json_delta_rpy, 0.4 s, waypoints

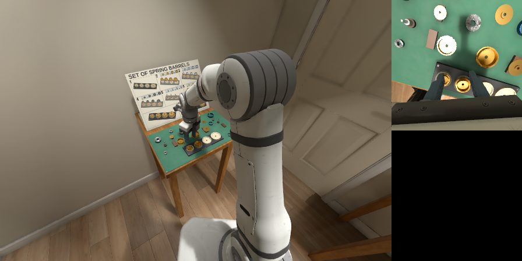R 506 214 58, 0 0 -100, 85 -52 0, 48. Base. Camera 5 155 595, 72 5 -70, 6 -100 0

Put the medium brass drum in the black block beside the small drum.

{"arm": {"position": {"x": 12.9, "y": 51.4, "z": -1.8}, "rotation": {"roll": -0.3, "pitch": -0.1, "yaw": 37.3}}, "base": {"forward": -0.6, "left": 0.0, "turn_left": 0.0}}
